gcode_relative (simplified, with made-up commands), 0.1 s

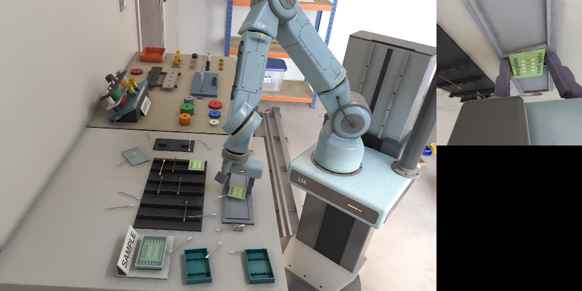R 462 -129 26, 8 -5 -100, -53 84 -9, 50. Camera 1060 328 639, -64 -54 -54, -67 74 5

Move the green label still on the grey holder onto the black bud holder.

G91 G1 X0.0 Y0.0 Z0.0 A0.0 B0.0 C0.0 S45.3
